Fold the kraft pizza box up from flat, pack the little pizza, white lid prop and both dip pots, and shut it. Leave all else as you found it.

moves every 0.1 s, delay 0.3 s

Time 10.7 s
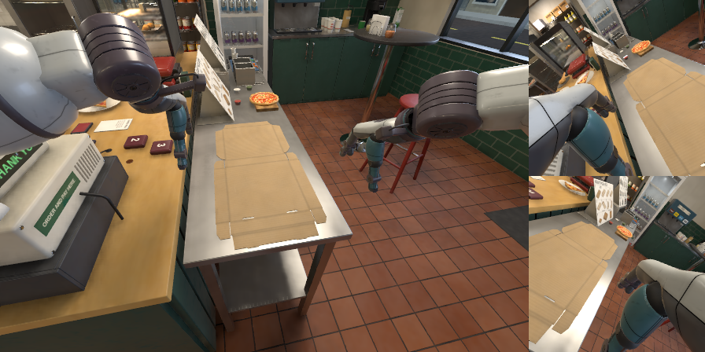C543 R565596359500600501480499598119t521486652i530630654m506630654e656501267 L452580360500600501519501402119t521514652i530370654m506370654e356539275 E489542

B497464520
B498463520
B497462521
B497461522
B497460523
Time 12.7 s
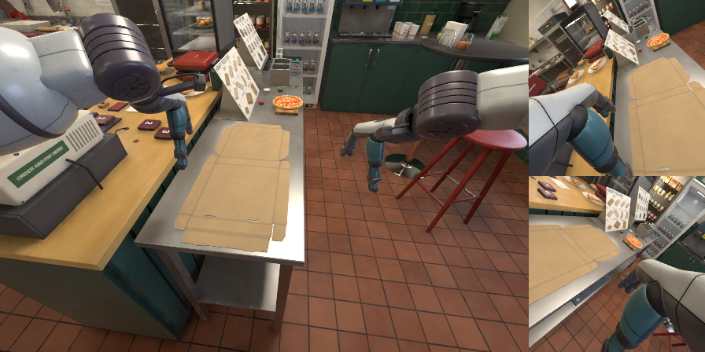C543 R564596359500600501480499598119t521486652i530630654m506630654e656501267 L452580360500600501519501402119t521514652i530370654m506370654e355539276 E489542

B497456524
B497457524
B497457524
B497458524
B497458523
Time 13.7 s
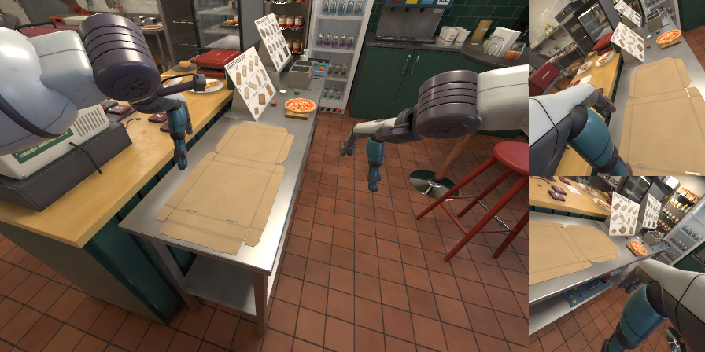C543 R564596359500600502480499598119t521486652i530630654m506630654e656501267 L452580360500600501519501402119t521514652i530370654m506370654e355539276 E489542

B498464520
B497465520
B498466519
B498467518
B498468517
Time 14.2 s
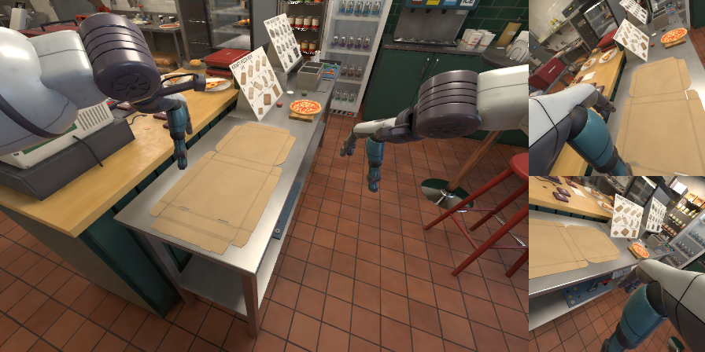C543 R564596359500600502480499598119t521486652i530630654m506630654e656501267 L452580360500600501519501402119t521514652i530370654m506370654e356539276 E489542

B497470517
B497472516
B498473515
B498474514
B498476514
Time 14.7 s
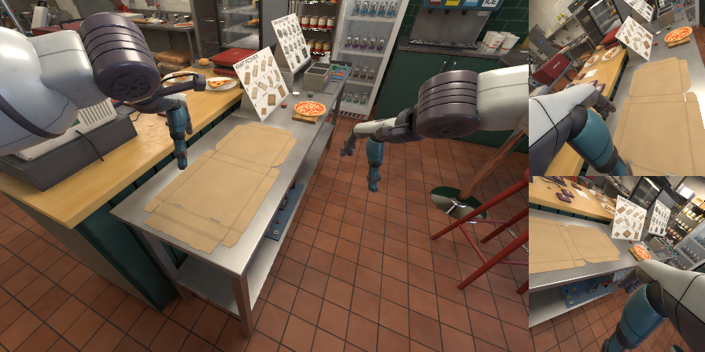C543 R564596359500600501480499598119t521486652i530630654m506630654e656501267 L452580360500600501519501402119t521514652i530370654m506370654e356539275 E489542

B498478513
B499479512
B499481510
B499483509
B498484509
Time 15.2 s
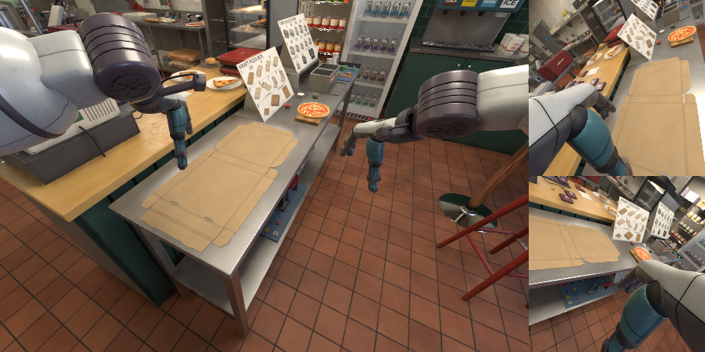C543 R564596359500600501480499598119t521486652i530630654m506630654e656501267 L452580360500600501519501402119t521514652i530370654m506370654e356539275 E489542

B499486508
B499488507
B499490505
B499491505
B499493504
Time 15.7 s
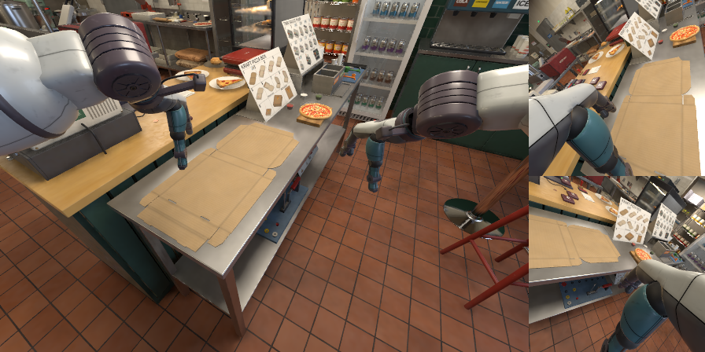C543 R564596359500600501480499598119t521486652i530630654m506630654e657501268 L452580360500600501519501402119t521514652i530370654m506370654e356539275 E489542

B500495503
hold
B500499501
B500499501
B500497502
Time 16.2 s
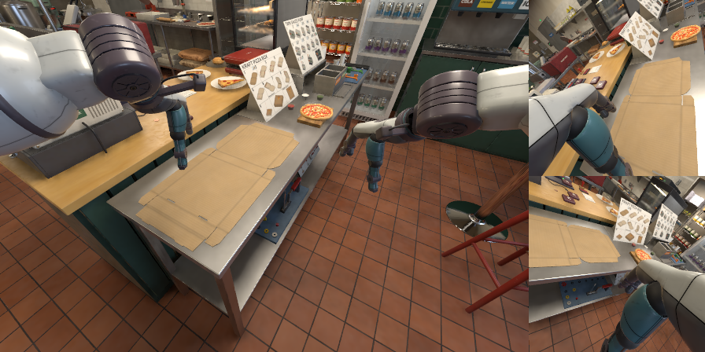C543 R564596359500600501480499598119t521486652i530630654m506630654e657501268 L452580360500600501519501402119t521514652i530370654m506370654e357539275 E489542

B500495503
B500493504
B500491505
B500489506
B500487508
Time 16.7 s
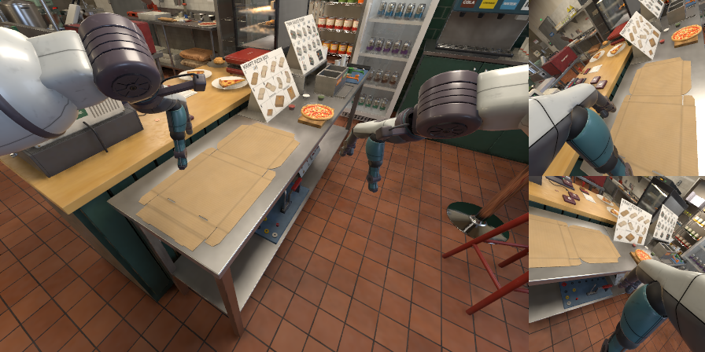C543 R565596359500600502480499598119t521486652i530630654m506630654e657501268 L452580360500600501519501402119t521514652i530370654m506370654e357539275 E489542

B500485509
B500483510
B500482511
B500480512
B500478513
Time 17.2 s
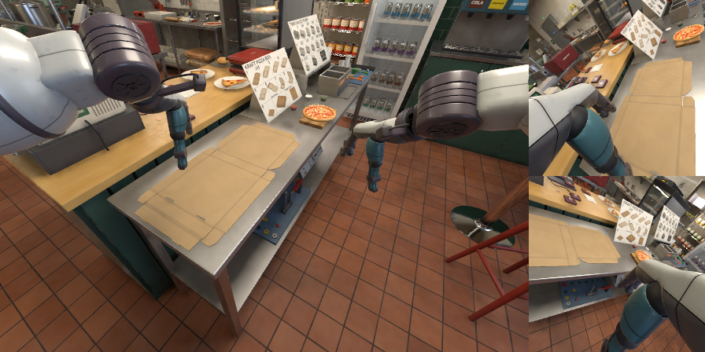C543 R565596359500600501480499598119t521486652i530630654m506630654e657501268 L452580360500600501519501402119t521514652i530370654m506370654e357539275 E489542

B500476514
B501474515
B501473516
B501471517
B500470518
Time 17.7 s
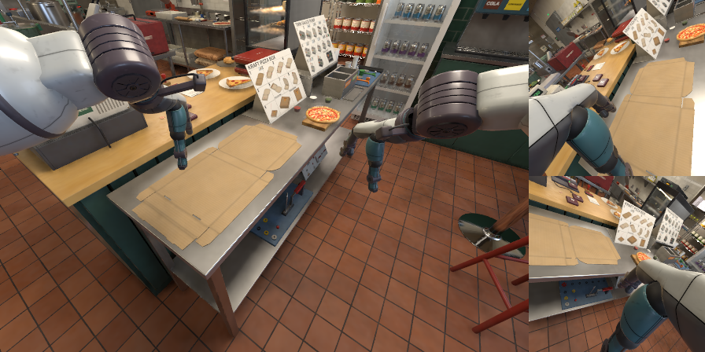C543 R565596359500600501480499598119t521486652i530630654m506630654e657501267 L452580360500600501519501402119t521514652i530370654m506370654e356539275 E489542

B500468519
B500467520
B501466520
B501465521
B501463522
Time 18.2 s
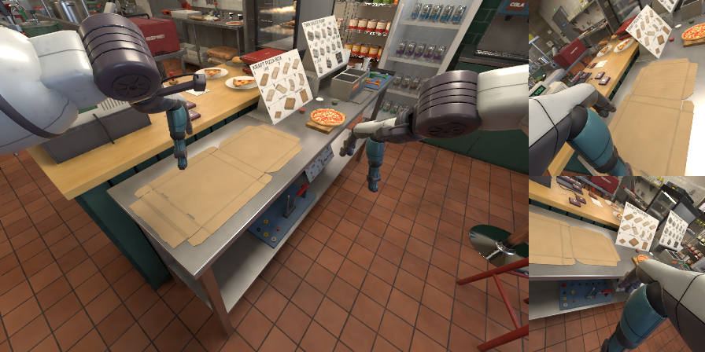C543 R565596359500600501480499598119t521486652i530630654m506630654e656501267 L452580360500600501519501402119t521514652i530370654m506370654e356539275 E489542

B501462523
B501461523
B501460523
B500459524
B501459525
